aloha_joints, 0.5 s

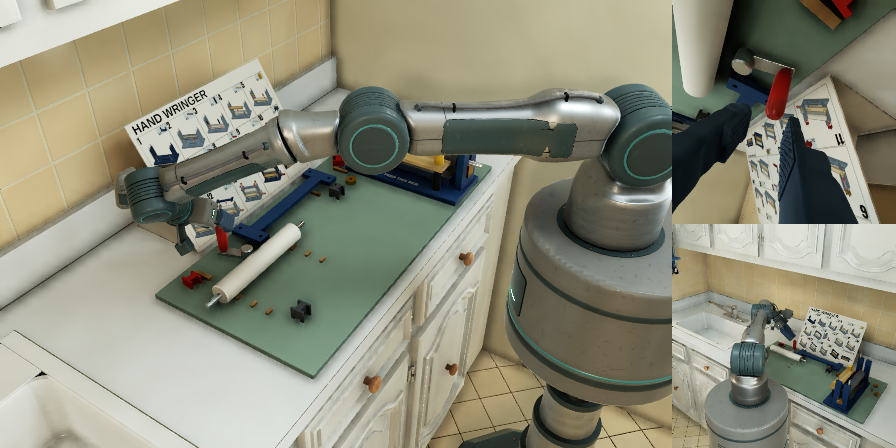R joints -13 82 31 -44 83 116, 775 -2 108, -2 -71 -71, 100 -2 0, 33. Torso joints 330. Base. Camera 290 936 852, 18 -78 -60, -98 -22 -2
[-0.228, 1.430, 0.547, -0.761, 1.453, 2.032, 0.37, 0.330, 0.000, 0.000, 0.000]

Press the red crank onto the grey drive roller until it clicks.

[-0.219, 1.457, 0.535, -0.764, 1.436, 2.037, 0.36, 0.330, 0.000, 0.000, 0.000]
